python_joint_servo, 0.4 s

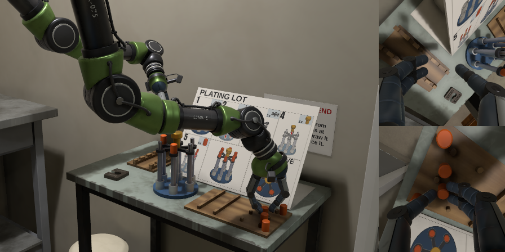R joints 27 5 76 -23 -46 -142, 481 -461 876, 0 0 -100, -59 81 0, 15, tips 0 -16 145, 12 16 147, -12 15 147. L joints -12 35 48 50 -104 51, 610 -18 1009, 3 -34 -94, -75 -63 20, 44, tips 0 31 145, 12 -30 147, -12 -30 147. Torso joints 822. Camera -467 -916 1389, 77 58 -28, 61 -80 3
right.servo_j([0.474, 0.083, 1.327, -0.407, -0.811, -2.482])
right.gripper.move(0.015)
right.move_thumb(0.000, -0.016, 0.145)
right.move_index(0.012, 0.016, 0.147)
right.move_middle(-0.012, 0.015, 0.147)
left.servo_j([-0.202, 0.619, 0.843, 0.874, -1.822, 0.883])
left.gripper.move(0.044)
left.move_thumb(0.000, 0.031, 0.145)
left.move_index(0.012, -0.030, 0.147)
left.move_middle(-0.012, -0.030, 0.147)
torso.move(0.822)

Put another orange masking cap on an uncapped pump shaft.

right.servo_j([0.474, 0.086, 1.316, -0.410, -0.801, -2.477])
right.gripper.move(0.000)
right.move_thumb(0.000, -0.009, 0.143)
right.move_index(0.012, 0.009, 0.145)
right.move_middle(-0.012, 0.009, 0.145)
left.servo_j([-0.202, 0.619, 0.842, 0.874, -1.822, 0.883])
left.move_thumb(0.000, 0.030, 0.145)
